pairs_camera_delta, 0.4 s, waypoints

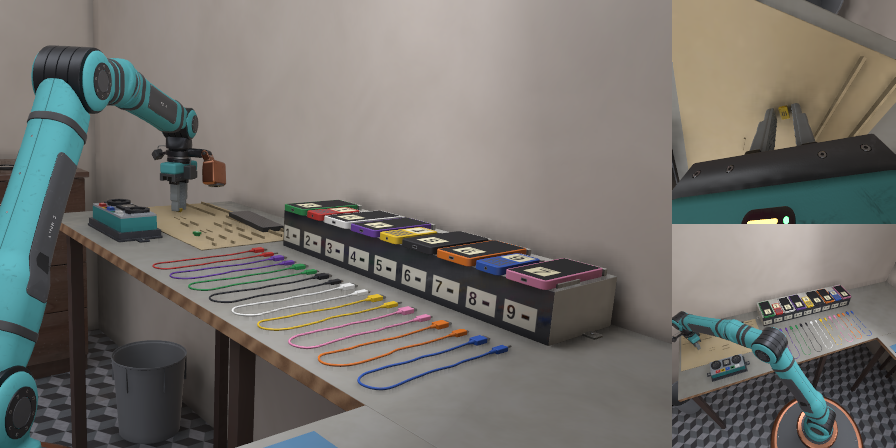R -428 -49 1856, -5 98 20, 35 -17 92, 23. Camera 360, 5 -98 -20

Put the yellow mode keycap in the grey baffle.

position x=+0 y=+0 z=+0 grip=-23
